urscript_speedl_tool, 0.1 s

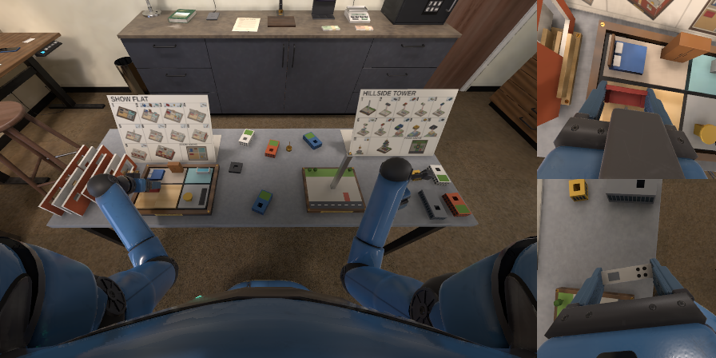R 461 632 350, 47 87 12, 24 0 -97, 79. L -500 689 434, 0 84 54, 100 0 0, 67. Base. Head 0 56. Camera 740, 0 83 56, 100 0 0

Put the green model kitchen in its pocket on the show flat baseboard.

speedl(in_tool([0.000, 0.000, 0.000, 0.00, 0.00, 0.00]), a=5) # right
rq_move(66) # right
speedl(in_tool([-0.014, 0.000, 0.023, 0.00, 0.00, 0.00]), a=5) # left
rq_move(99) # left
set_base([0.000, 0.000, 0.00])
set_head([0.00, 0.00])
